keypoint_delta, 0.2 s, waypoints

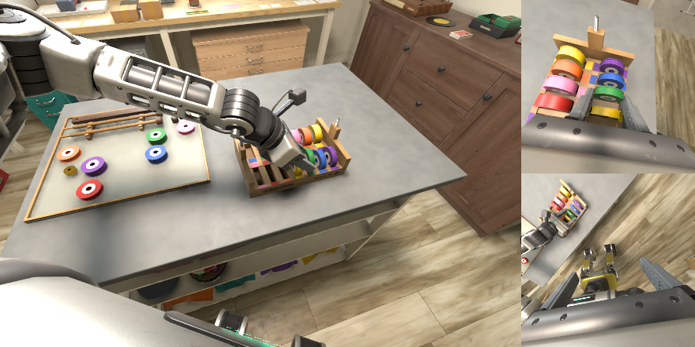R 225 -44 133, 0 100 0, 96 0 -28, 110. L 100 373 339, 65 74 19, 29 0 -96, 51. Base. Head 16 52. Camera 430, 0 79 62, 100 0 0

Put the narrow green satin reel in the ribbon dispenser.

R500500500 L500510499498501506502501495 E499499
